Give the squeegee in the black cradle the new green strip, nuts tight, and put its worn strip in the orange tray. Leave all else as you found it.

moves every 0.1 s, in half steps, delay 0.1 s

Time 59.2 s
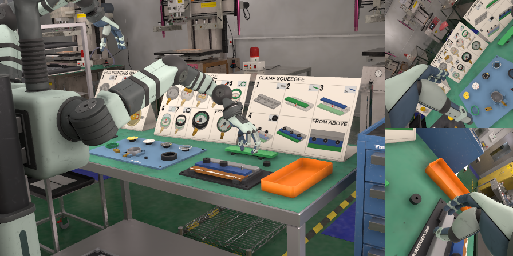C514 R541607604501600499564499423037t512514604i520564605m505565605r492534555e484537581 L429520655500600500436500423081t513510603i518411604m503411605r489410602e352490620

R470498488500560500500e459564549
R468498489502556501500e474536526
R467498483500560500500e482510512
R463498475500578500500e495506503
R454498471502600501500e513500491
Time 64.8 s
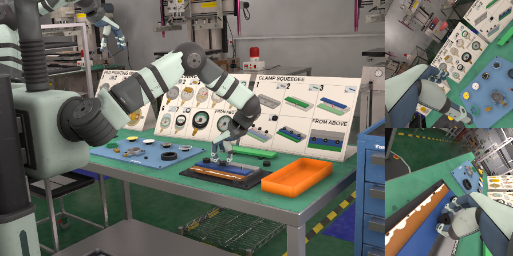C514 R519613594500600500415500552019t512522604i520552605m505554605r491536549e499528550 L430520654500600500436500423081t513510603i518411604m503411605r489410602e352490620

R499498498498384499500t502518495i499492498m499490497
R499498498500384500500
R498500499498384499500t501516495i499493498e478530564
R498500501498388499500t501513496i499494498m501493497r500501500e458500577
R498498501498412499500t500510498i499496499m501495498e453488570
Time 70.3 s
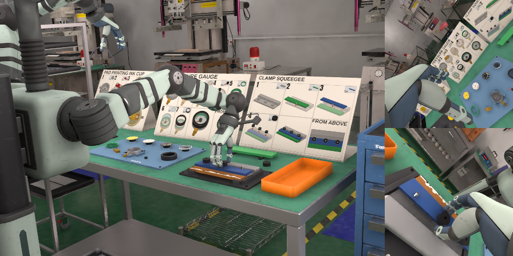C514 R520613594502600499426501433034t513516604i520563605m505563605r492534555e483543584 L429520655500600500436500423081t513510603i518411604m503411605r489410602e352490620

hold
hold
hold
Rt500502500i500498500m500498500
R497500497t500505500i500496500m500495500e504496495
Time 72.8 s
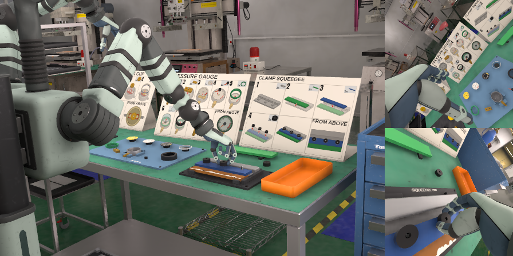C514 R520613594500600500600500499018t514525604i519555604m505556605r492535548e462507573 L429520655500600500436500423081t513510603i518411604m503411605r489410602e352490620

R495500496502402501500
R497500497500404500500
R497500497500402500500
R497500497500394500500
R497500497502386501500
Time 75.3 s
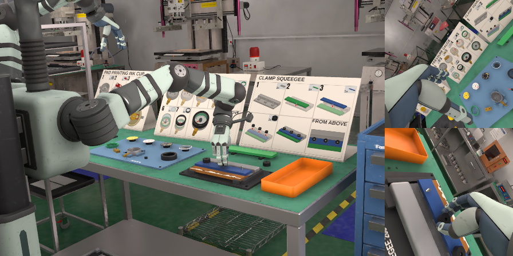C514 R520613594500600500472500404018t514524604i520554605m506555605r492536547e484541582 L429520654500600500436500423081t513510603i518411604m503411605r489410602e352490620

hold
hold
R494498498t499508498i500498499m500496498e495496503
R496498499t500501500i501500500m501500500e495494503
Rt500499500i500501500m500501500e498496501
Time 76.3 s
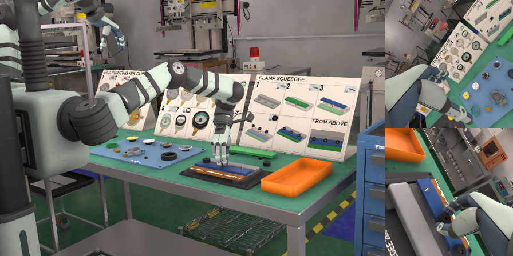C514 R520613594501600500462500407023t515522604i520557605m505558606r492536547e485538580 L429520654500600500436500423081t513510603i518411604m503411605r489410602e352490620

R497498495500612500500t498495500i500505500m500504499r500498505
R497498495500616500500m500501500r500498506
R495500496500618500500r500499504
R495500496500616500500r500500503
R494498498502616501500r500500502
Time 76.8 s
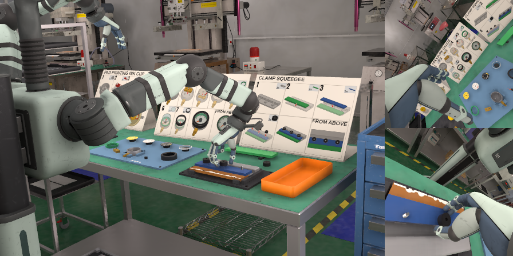C514 R520613594500600500402500482034t513516604i520563605m505563605r492534553e499534558 L430520654500600500436500423081t513510603i518411604m503411605r489410602e352490620

R494498498502616501500
R494498498500616500500
R496500501500616500500
R495498503501616498500
R496498501500616500500e475462439
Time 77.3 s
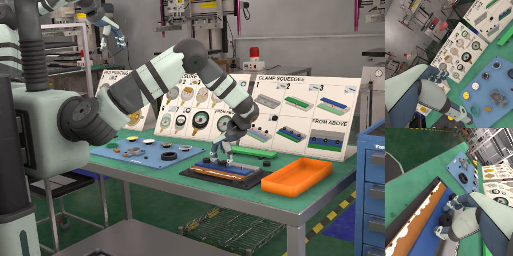C514 R519613593499600500438500579034t513516604i520563605m505563605r492534555e498522536 L430520654500600500436500423081t513510603i518411604m503411605r489410602e352490620

R496498501500616500500
R498498501499614498500
R499496504499610498500
R499496504501604498500
R499498504501600498500
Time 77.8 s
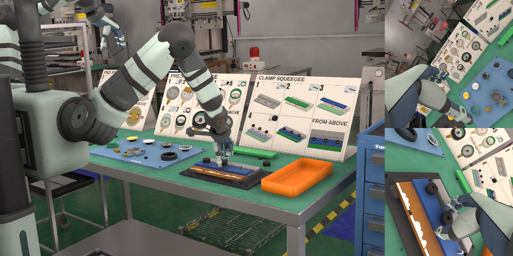C514 R519613593499600499540501592034t513516604i520563605m505563605r492534555e490511530 L430520654500600500436500423081t513510603i518411604m503411605r489410602e352490620

R499498502500596500500
R499496502500594500500
R499496502501598498500
R499498502501602498500
R501498502500608500500
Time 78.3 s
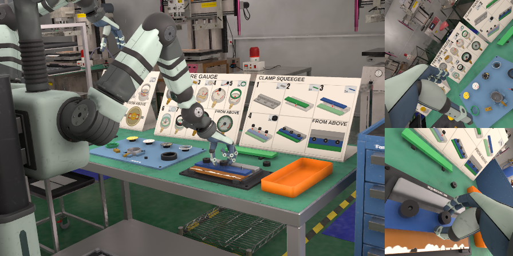C514 R519613594500600500597500526034t513516604i520563605m505563605r492534555e478506555 L429520654500600500436500423081t513510603i518411604m503411605r489410602e352490620

R501498502500614500500e484542581
R502498501500618500500
R501500498500618500500
R501500498500616500500
R501500498500618500500
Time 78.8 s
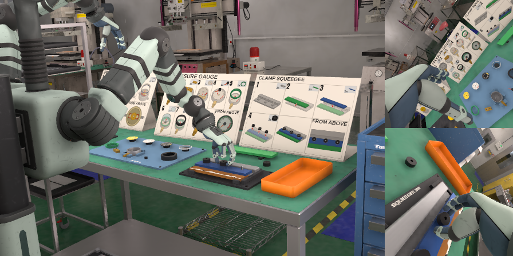C514 R520613594501600500571500429034t513516604i520563605m505563605r492534555e474516575 L429520655500600500436500423081t513510603i518411604m503411605r489410602e352490620

R499500496500616500500
R499500496500616500500e504586547
R499498498500616500500
R498496499502614501500e523578513
R496500499504614501500e544548483
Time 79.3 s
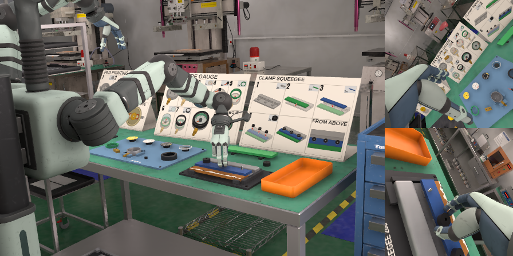C514 R521613594502600499468500405034t513516604i520563605m505563605r492534555e477538586 L429520655500600500436500423081t513510603i518411604m503411605r489410602e352490620

R495500495501612502500e561514453
R498498493501578502500
R499496496502532501500e520498479
R496498499500506500500
hold
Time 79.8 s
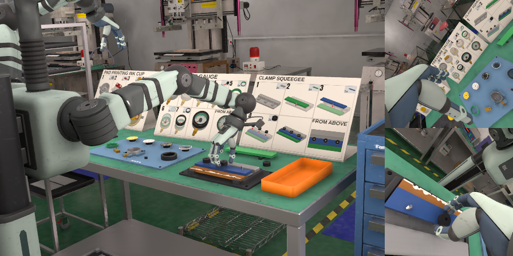C514 R520613593501600500411501455034t513516604i520563605m505563605r492534555e487543579 L430520654500600500436500423081t513510603i518411604m503411605r489410602e352490620

hold
hold
hold
R497500497
R497500495
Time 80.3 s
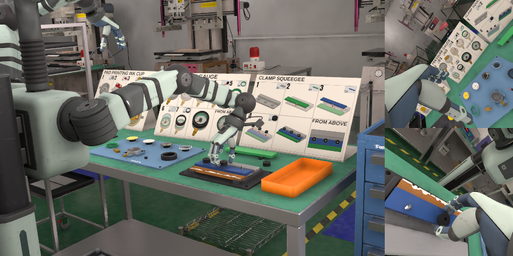C514 R520613594501600500411500455034t513516604i520563605m505563605r492534555e487542579 L429520654500600500436500423081t513510603i518411604m503411605r489410602e352490620

hold
hold
hold
Rt500503500i500498500m500497500
R498500499500498500500t500505500i500496500m500495500e501498498
Rt500505500m500495500e501494496
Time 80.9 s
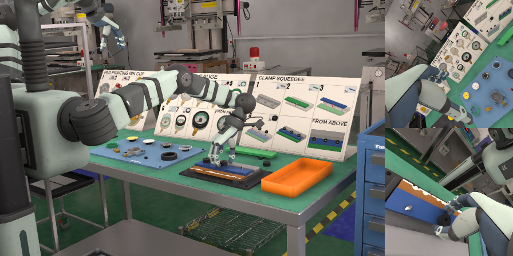C514 R520613593501600500411500455031t513517604i520561605m505561605r492534555e487542579 L429520654500600500436500423081t513510603i518411604m503411605r489410602e352490620

R496498499t500504500i500496500m500495500
Rt500504500i500496500m500496500
R496498499500496500500t500501500
R499498498500484500500t500504499i499500500m500498499
R498498499500468500500t500511497i499498499m500495498r500500498
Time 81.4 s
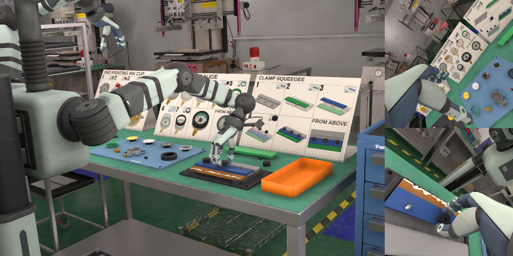C514 R520613593500600499413500452022t513521605i520556605m505556606r492534555e488541578 L429520654500600500436500423081t513510603i518411604m503411605r489410602e352490620

R498498499500434500500t501517495i499495499m500492497
R498498499500400500500t501517495i500494499m500491497r500500497
R496496499501386498500t500517495i500494499m500490496
R496496499501384498500r500500498
R496496499500382500500r500500498
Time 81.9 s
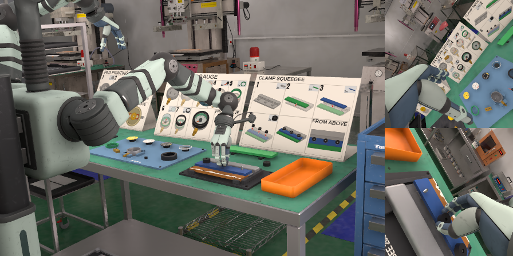C514 R521613594501600500472500404018t515524604i520554605m505555605r492534552e478533584 L429520655500600500436500423081t513510603i518411604m503411605r489410602e352490620

R496496499500382500500t498517495r500500498
R496498499500382500500t498516495r500500498
R496496499501384498500t497515495i499496499m499492497r500501498
R496496499501382498500t497514496r500501498
R496498499500382500500t497513496i499497499m500493497
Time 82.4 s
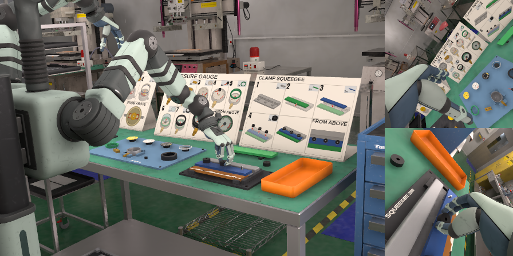C514 R520613594501600500572500430018t515524604i520554605m505555605r492535549e464516581 L429520655500600500436500423081t513510603i518411604m503411605r489410602e352490620

R494498498500382500500t496512496r500501499
R495498496500384500500r500501499
R495498496500390500500t497513496i499495498m500491497
R495500495500398500500t497514495i499493498m500489496
R497500495502402501500t498515495
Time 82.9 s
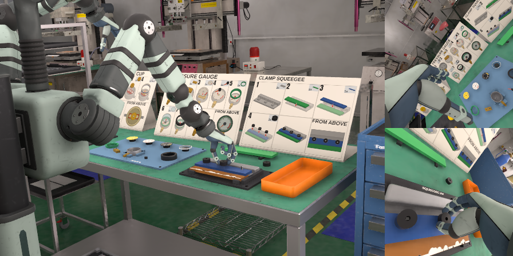C514 R520613594500600499596500528018t514525604i520555605m505557606r492536547e464505569 L429520655500600500436500423081t513510603i518411604m503411605r489410602e352490620

R497500495502404501500
R497500495500402500500
R497500495500396500500
R497500495502386501500
R499500496502382501500
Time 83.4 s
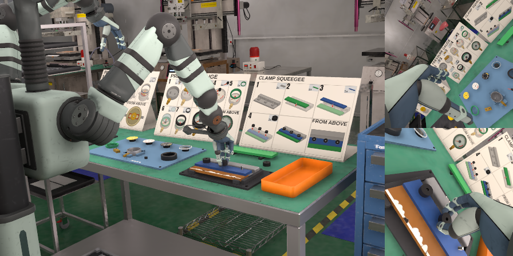C514 R519613594500600499535501594017t513525604i520554605m506557605r492536547e482506547 L429520654500600500436500423081t513510603i518411604m503411605r489410602e352490620

R499500496500382500500
R499500498500384500500
R499500498500382500500
R499500498500384500500
R499500498500382500500
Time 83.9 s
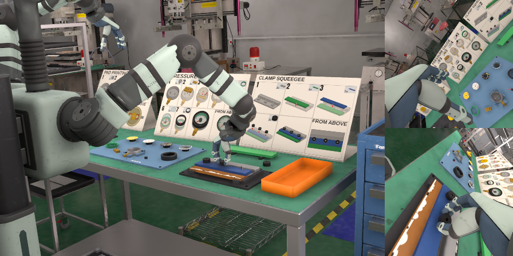C514 R519613593500600500433500574017t513524604i520554604m506556605r492536547e495520546 L430520654500600500436500423081t513510603i518411604m503411605r489410602e352490620

R499500498500382500500
R498500499498384499500
R498500499498384499500
R498498499498384499500
R498498501498382499500e477528566
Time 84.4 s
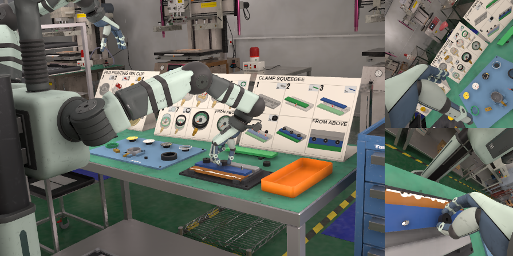C514 R520613593500600500403500474017t512524604i520553604m506556605r492536547e501539556 L430520654500600500436500423081t513510603i518411604m503411605r489410602e352490620

R496500501498390499500t501515495i499496499e458500576
R496498501500420500500e457490565
R496496501500446500500e464490548
R496498499500456500500
R496498499500460500500t498510498i500499500m499494498e471506538
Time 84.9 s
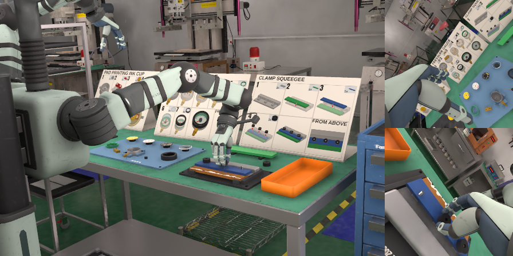C514 R520613594500600500450500413018t514523604i519553605m506555605r492536547e492540572 L429520654500600500436500423081t513510603i518411604m503411605r489410602e352490620

R494500498500460500500e455502550
R494498498500468500500
Rt498511497
R496498499500496500500t497511497i500498499
hold
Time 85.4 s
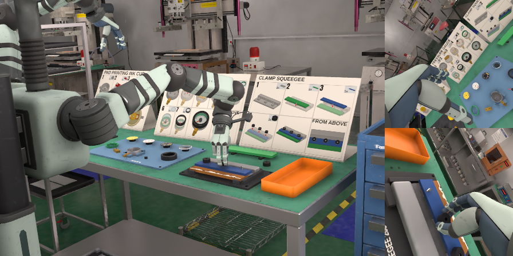C514 R520613594500600500474500403018t514523604i520554605m505555605r492536547e483541582 L429520655500600500436500423081t513510603i518411604m503411605r489410602e352490620

hold
R495498496501502498500t498505499i500499500m500497499e495496503
Rt501500500i500500501m500499500e493494504
R496498499i500501500m500501500
R496498499500504500500t500499500
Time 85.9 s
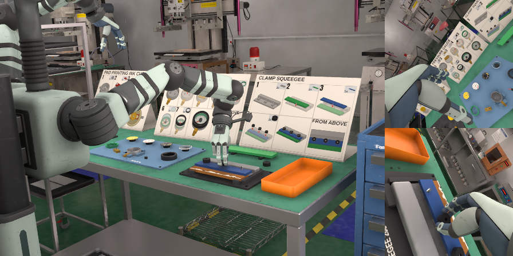C514 R520613594500600500474500404020t515522605i520555605m505556606r492536547e482540583 L429520654500600500436500423081t513510603i518411604m503411605r489410602e352490620

R499500498500516500500i500501500m500501500
R499500498501534498500t499499500i500502500m500501500
R497500497502566499500t499495500i500505500m500505500
R497500495502596501500t499494500i500506500m500507499r500499504
R498498493499610502500m500505499r500498505
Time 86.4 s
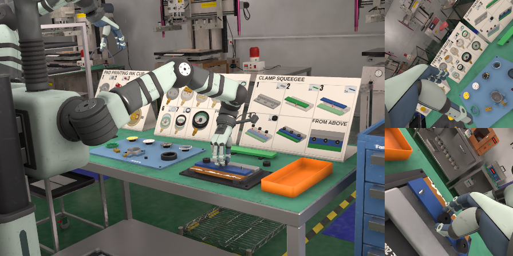C514 R520613594501600500440501420027t514519605i520559605m505560606r492536547e488537576 L429520655500600500436500423081t513510603i518411604m503411605r489410602e352490620

R497498495500614500500t499498500m501502500r500498506
R495500496500616500500t499499500i500501500r500499504
R494500498500616500500r500500503
R494498498502616499500
R494498498501614498500
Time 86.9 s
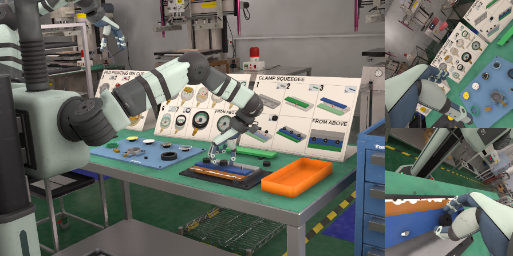C514 R520613593500600499401500515034t513516605i520562605m505563605r492534555e500532553 L430520654500600500436500423081t513510603i518411604m503411605r489410602e352490620

R494498498500614500500
R496500501500616500500
R496498501500616500500e481460426
R495498503500616500500
R495498503501618498500
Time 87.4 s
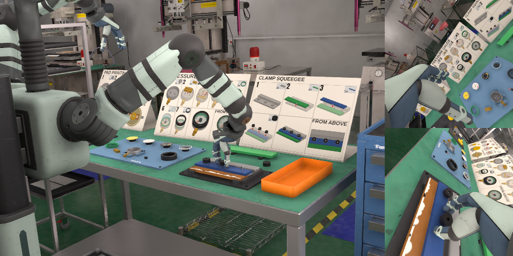C514 R519613593499600499467500594034t513516605i520562605m506563605r492534555e497519533 L430520654500600500436500423081t513510603i518411604m503411605r489410602e352490620

R498498501501616498500
R498498501501612498500
R499496504499606498500
R501496504499600498500
R499496504501596498500
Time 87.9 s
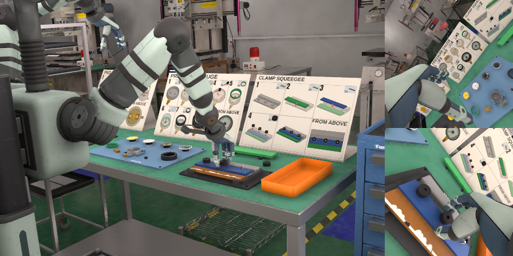C514 R519613593500600499564501577034t513516605i520562605m506563606r492534555e489509532 L430520654500600500436500423081t513510603i518411604m503411605r489410602e352490620

R499496502501594498500
R499498502500596500500
R499498502500602500500
R501498502501608498500
R502498501501614498500
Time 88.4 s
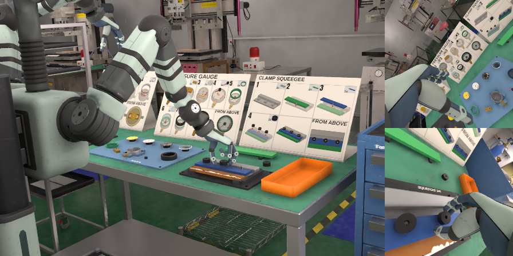C514 R519613594500600500600500497034t513516605i520562605m506563606r492534555e476507560 L429520654500600500436500423081t513510603i518411604m503411605r489410602e352490620

R502498501500618500500
R501498498500618500500
R501500498500618500500
R501500498500616500500
R499500496500616500500
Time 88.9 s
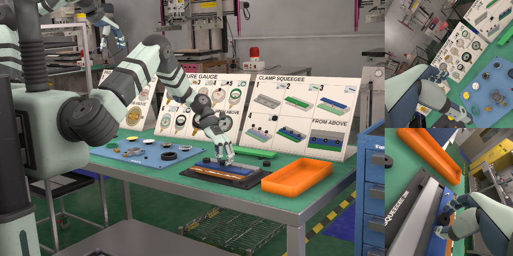C514 R520612594501600500543499410034t513516605i520562605m506563606r492534555e474520578 L429520654500600500436500423081t513510603i518411604m503411605r489410602e352490620

R499500496502616501500e512586545
R499500498502616501500e511584534
R498498499502614501500
R497498497502614501500e542548485
R497500495501612502500e559514454
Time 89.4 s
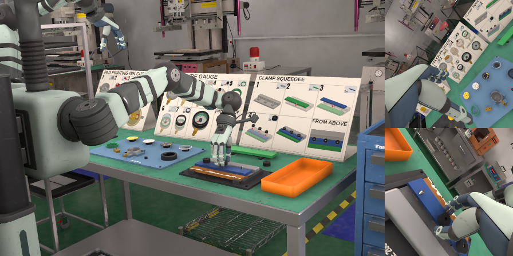C514 R520613594502600500440501420034t513516605i520562605m506563606r492534555e479541586 L429520655500600500436500423081t513510603i518411604m503411605r489410602e352490620

R498498493501576502500
R497496495501532502500e520498479
R496498499500506500500
hold
Rt499502500i500499500m500498500
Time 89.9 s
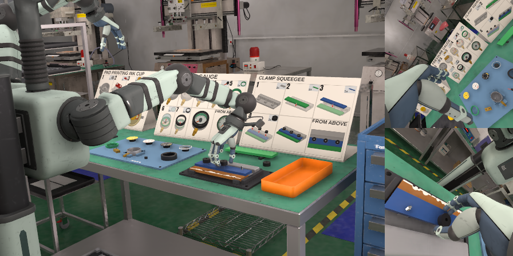C514 R520613593501600499411500455034t513516605i520562605m506563606r492534555e487542579 L429520654500600500436500423081t513510603i518411604m503411605r489410602e352490620

Rt499505500i500496500m500495500
R497498497t500506500i500495500m500494500
R496498499500498500500t500505500i500496500m500494500e501494496
Rt500505500i500495500m500495500e504492493
Rt500504499i499499500m500498499
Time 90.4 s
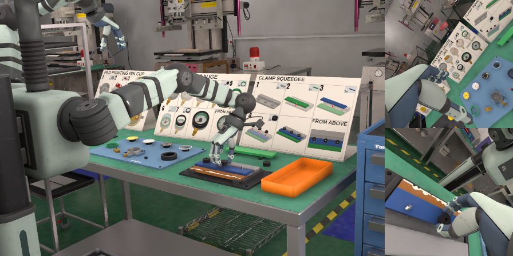C514 R520613593500600499411500454023t513521605i520557605m506557606r492534555e488541578 L429520654500600500436500423081t513510603i518411604m503411605r489410602e352490620

R497498497500498500500t501510497i499497499m500496498r500500498
R499500498500488500500t501516495i499495498m499493497
R498498499500472500500t501516495m499493497r500500497
R496496499501440498500t501514496
R496496499501406498500t500510498i500498500m500494498r500500498
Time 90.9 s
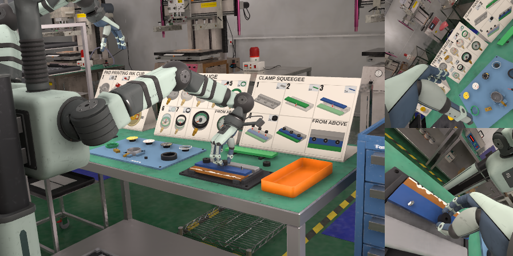C514 R521613593500600499420500440018t514524604i519554604m505556605r492534552e486540579 L430520654500600500436500423081t513510603i518411604m503411605r489410602e352490620

R496496501500388500500t499512497i500497500r500500498
R496496501500384500500t499514496i499496499m500493498r500500498
R496496499500382500500t498516495i499494498m500492497r500500498
R496498499500384500500r500501498
R496496499500382500500r500501498
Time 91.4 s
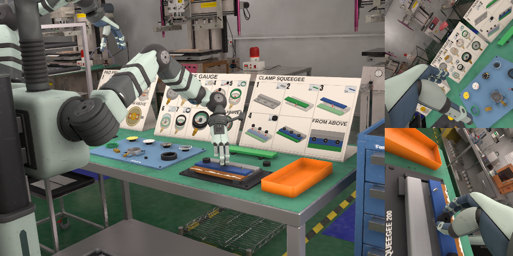C514 R521613594501600500510500401018t515524604i519554604m505555605r492534549e472527585 L429520655500600500436500423081t513510603i518411604m503411605r489410602e352490620

R496496499500380500500m500493497
R496498499501382498500
R494498498501382498500t497515494r500501499
R495498496500382500500
R497498497500382500500t496514495
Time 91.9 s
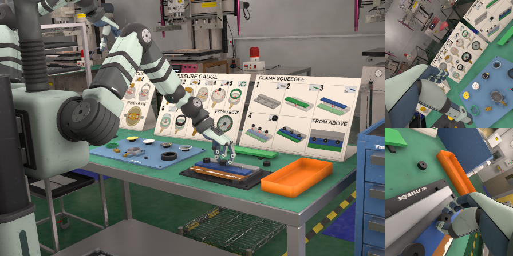C514 R520613594500600500593500464018t515525604i519555605m505556605r492535547e460511579 L429520654500600500436500423081t513510603i518411604m503411605r489410602e352490620

R497498497500390500500
R495498495500398500500
R497500495500400500500
R497500495502402501500
R498500493502400501500
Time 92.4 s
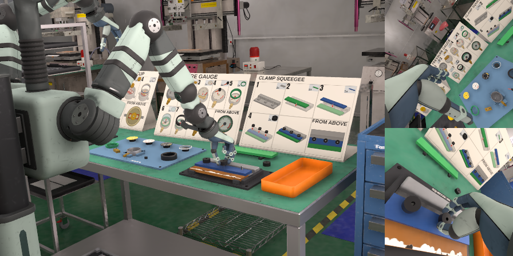C514 R519613594500600499582500557018t513525604i519555604m505557605r492536547e470503562 L429520654500600500436500423081t513510603i518411604m503411605r489410602e352490620

R499500496502394501500
R499500496500386500500
R499500496500382500500
R499500496500380500500
R501500498502380501500
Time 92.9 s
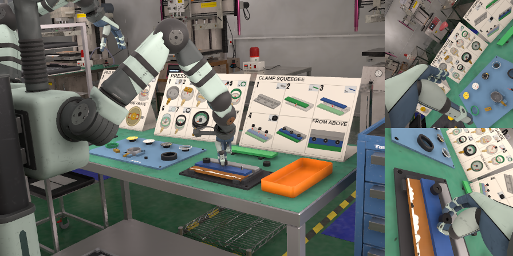C514 R519613594500600499495501600018t512525604i519554604m505557605r492536547e488510544 L430520654500600500436500423081t513510603i518411604m503411605r489410602e352490620

R501500498502382501500
R501500498500382500500
R499500498500382500500
R499500498500382500500
R500500500498382499500
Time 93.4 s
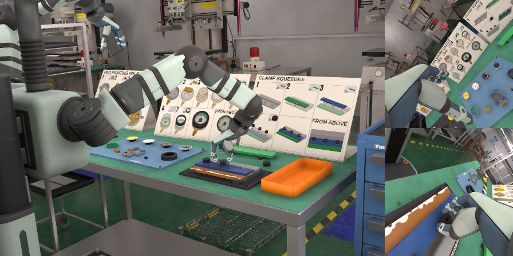C514 R520613593500600500409500540018t511524604i519553604m505556605r492536547e499528550 L430520654500600500436500423081t513510603i518411604m503411605r489410602e352490620

R500498500498384499500
R498498499500382500500e494550552
R498500501500382500500
R498498501500386500500t501515496e460504576
R496498501498414499500e456490569
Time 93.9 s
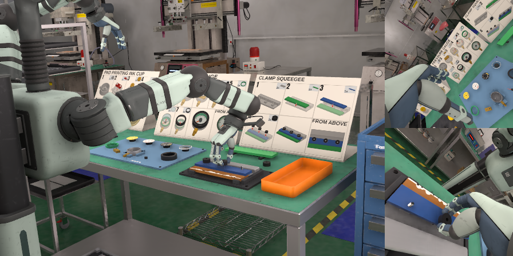C514 R520613594500600500422500438018t511524604i519553604m505556605r492536547e499543562 L430520654500600500436500423081t513510603i518411604m503411605r489410602e352490620

R494496500498442499500e461488551
R496498499500456500500
R496498499500458500500
R494500498500458500500e460504547
R494498498500466500500e445494555
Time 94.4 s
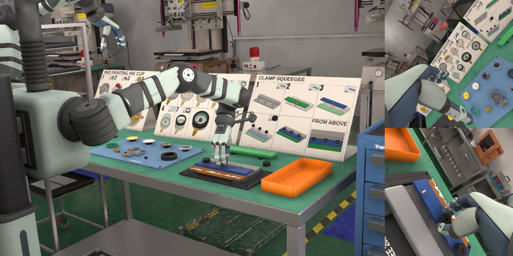C514 R520613594500600500462500407018t512523604i519553604m505556605r492536547e490541575 L430520654500600500436500423081t513510603i518411604m503411605r489410602e352490620

R494494500499482498500
R496492499501494498500e484494512
R497494497e493492502
R497492497e496492501
Rt499511497i499497499m501495498e501496498
